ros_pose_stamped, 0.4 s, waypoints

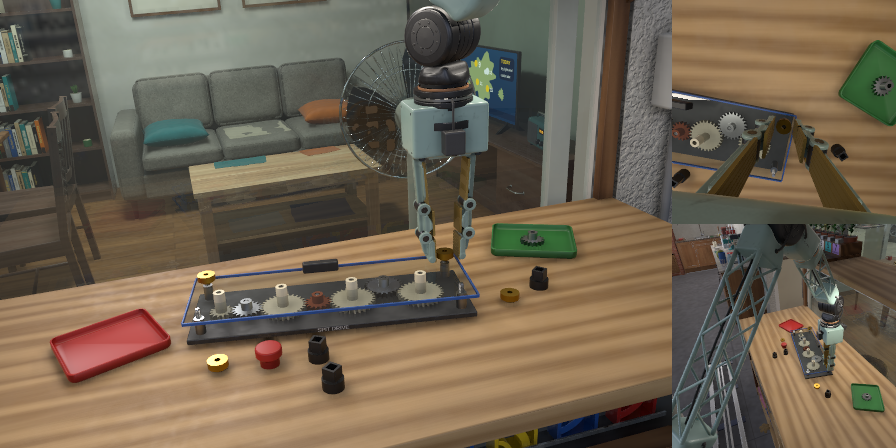R 665 391 71, 1 0 -100, -13 -99 0, 37. Base. Camera -227 786 495, 91 -22 -36, -26 -96 -7
pose: {position: {x: 0.6646, y: 0.3906, z: 0.0706}, orientation: {x: 0.998, y: -0.065, z: 0.003, w: 0.001}}
gripper: {position: 0.0367}
base: {forward: 0.0000, left: 0.0000, turn_left: 0.000}

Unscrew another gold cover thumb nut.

pose: {position: {x: 0.6645, y: 0.3907, z: 0.0705}, orientation: {x: 0.921, y: -0.389, z: 0.002, w: 0.000}}
